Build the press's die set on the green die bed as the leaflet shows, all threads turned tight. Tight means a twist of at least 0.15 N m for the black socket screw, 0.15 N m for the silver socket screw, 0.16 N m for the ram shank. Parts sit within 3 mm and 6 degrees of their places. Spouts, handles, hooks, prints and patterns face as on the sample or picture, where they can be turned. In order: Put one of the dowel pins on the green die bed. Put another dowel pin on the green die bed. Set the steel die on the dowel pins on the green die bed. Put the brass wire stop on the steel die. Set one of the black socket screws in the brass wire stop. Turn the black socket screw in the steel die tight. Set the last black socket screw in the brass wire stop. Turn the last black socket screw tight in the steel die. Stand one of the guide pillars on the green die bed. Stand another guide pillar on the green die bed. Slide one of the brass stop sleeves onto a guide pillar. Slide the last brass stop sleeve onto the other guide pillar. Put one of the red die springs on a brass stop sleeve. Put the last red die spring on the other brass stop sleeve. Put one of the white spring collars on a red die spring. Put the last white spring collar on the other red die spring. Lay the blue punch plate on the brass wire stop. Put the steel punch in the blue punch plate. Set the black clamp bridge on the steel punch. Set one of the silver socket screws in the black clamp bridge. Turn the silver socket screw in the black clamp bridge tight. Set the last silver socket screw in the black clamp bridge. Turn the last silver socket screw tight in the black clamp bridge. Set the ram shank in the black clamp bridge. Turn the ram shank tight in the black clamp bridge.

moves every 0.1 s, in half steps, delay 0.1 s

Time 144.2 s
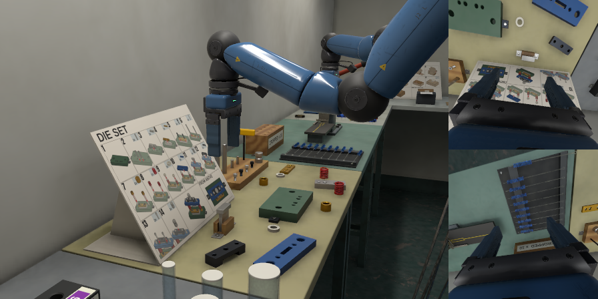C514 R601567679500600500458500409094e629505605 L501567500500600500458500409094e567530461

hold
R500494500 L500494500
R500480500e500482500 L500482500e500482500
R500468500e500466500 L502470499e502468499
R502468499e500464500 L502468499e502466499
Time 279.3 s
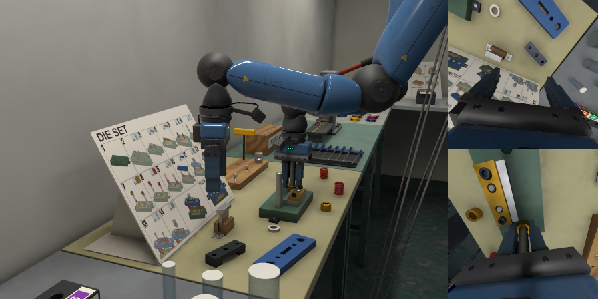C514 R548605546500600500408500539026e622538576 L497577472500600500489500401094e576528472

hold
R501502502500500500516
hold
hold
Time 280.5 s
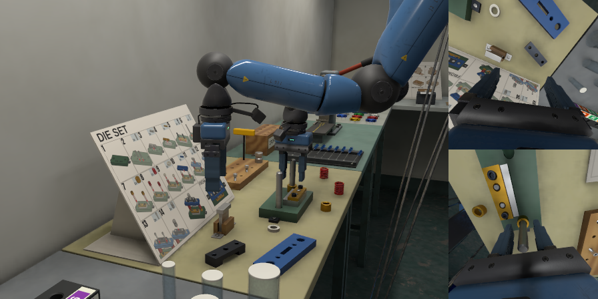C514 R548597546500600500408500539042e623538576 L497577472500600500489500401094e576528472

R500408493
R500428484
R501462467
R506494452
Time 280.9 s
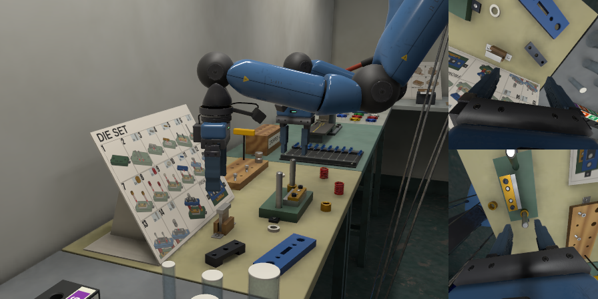C514 R548579544499600500408499539046e621538575 L497577472500600500489500401094e576528472

R527522444
R550538444
R571552455
R580562465
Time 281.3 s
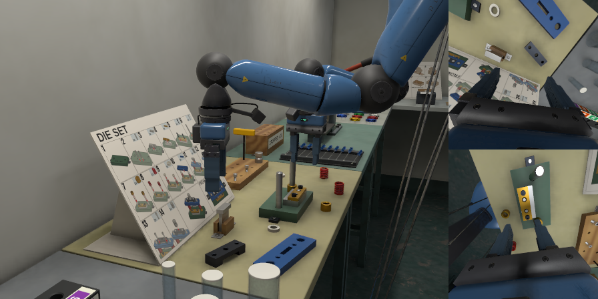C514 R556585532500600501408500539046e622538574 L497577472500600500489500401094e576528472

R564574478
R539582488
R520568495
R506546499
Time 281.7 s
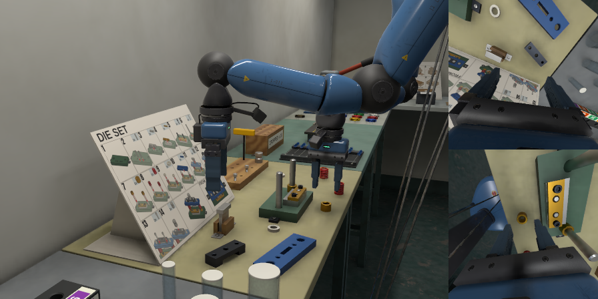C514 R568601527500600501408500540046e629538578 L497577472500600500489500401094e576528472

R500522500
R500506500
hold
hold
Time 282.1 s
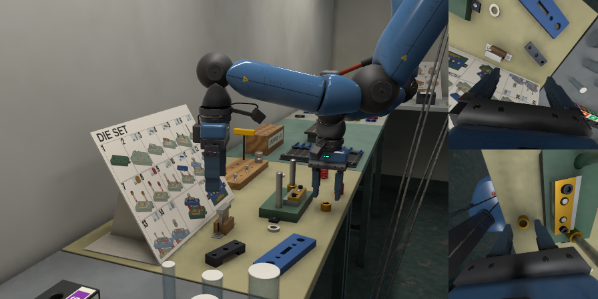C514 R569606527500600500408500540046e630538578 L497577472500600500489500401094e576528472

R500512500
R499526498
R499526498
R500520500500500500460
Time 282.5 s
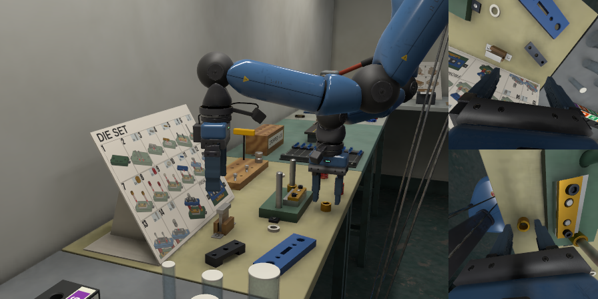C514 R569610527500600500408500539046e629538578 L497577472500600500489500401094e576528472

R501512502500500500460
R501502502500500500460
hold
R500500500500500500460
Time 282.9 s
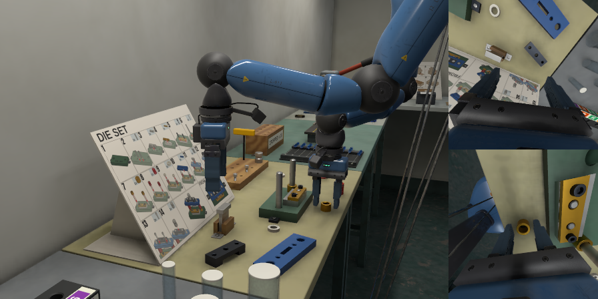C514 R569612527500600500408500539035e629538578 L497577472500600500489500401094e576528472

R500500500500500500472
R499496498
R496476498
R488448496
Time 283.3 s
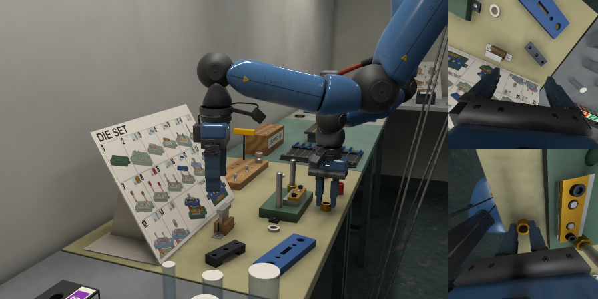C514 R569611527500600500408500540026e629538578 L497577472500600500489500401094e576528472

R469424491
R447410483500500500500
R433404478
R426406475
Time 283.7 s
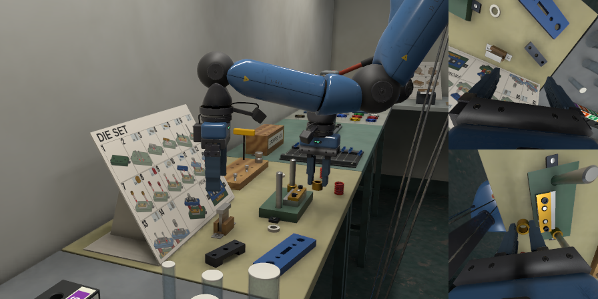C514 R560593524500600500408500539026e625538574 L497577472500600500489500401094e576528472

R423414474
R424430476
R431460479
R442490482
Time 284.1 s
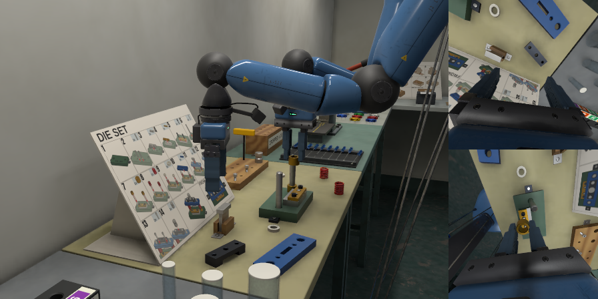C514 R543576519500600500408500540026e609534564 L497577472500600500489500401094e576528472

R465518489
R482530494
R495522499
hold
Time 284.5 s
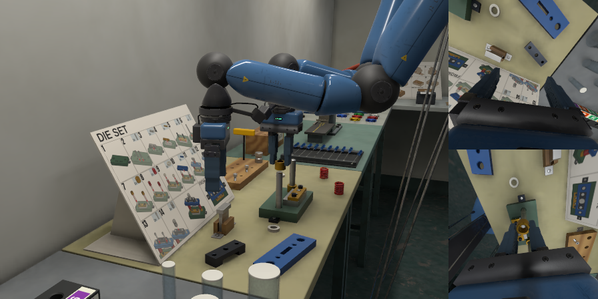C514 R536580517500600500408500539026e602531560 L497577472500600500489500401094e576528472

hold
hold
R500500500
R500504500
R500510500
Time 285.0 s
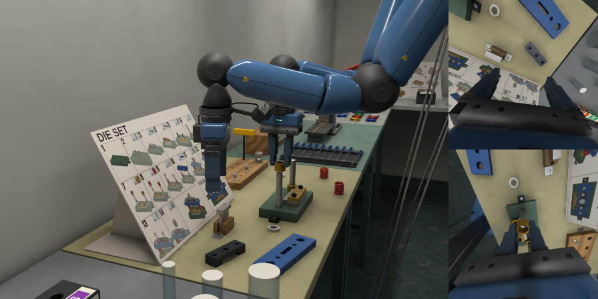C514 R536580517500600500408500539026e602531560 L497577472500600500489500401094e576528472

R501514502
R501518502
R501526502
R500544500
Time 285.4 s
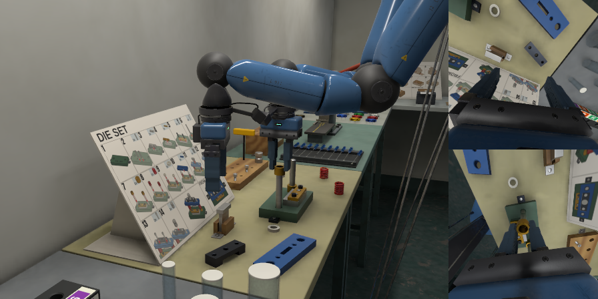C514 R536584517500600500408500539026e602531561 L497577472500600500489500401094e576528472

R502560499
R502568499
R500570500
R501558502
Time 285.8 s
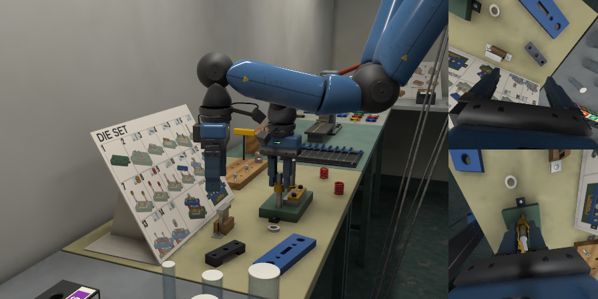C514 R536596517500600500408500539026e602531560 L497577472500600500489500401094e576528472

R500540500
R500518500
hold
hold
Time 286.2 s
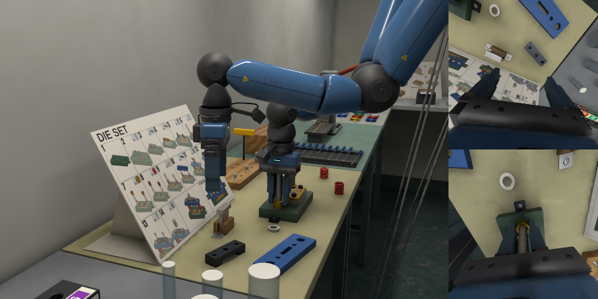C514 R536605517500600500408500539026e601531560 L497577472500600500489500401094e576528472

hold
R501504502500500500516
hold
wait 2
R500500500
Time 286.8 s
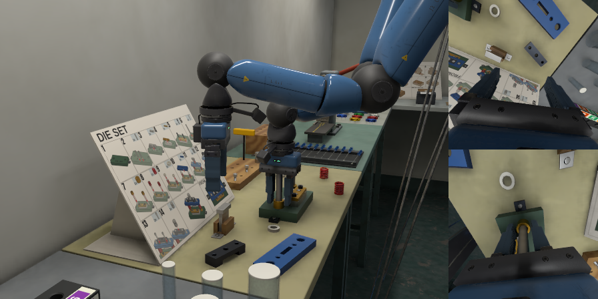C514 R536606517500600500408500539041e601531560 L497577472500600500489500401094e576528472

hold
R500482500
R500452500
R502418499500500500504
